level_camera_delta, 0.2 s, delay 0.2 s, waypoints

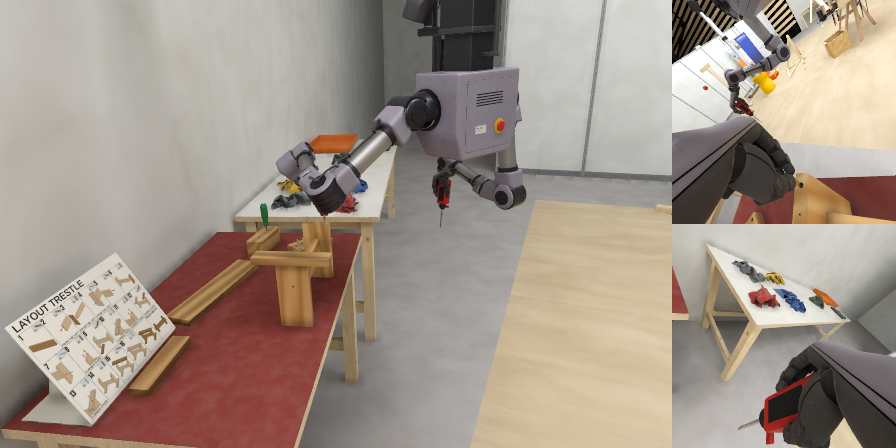R 430 620 2008, 0 100 0, -35 0 94, 31, tips -7 20 121, 22 62 123, 5 70 125, -14 78 122, -32 65 110. L -72 540 1612, 3 100 7, -94 5 -34, 0, tips 16 -39 124, 21 -52 125, 5 -52 125, -12 -43 56, -28 -40 51. Base. Camera 801, -2 34 94, 100 6 0

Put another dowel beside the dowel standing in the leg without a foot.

R499499501500500500485t517547484i498478489m500484493r503493499l505500500 L500510500500499500500t501493497i500503499m500503499r500500500l500500500 B501500500
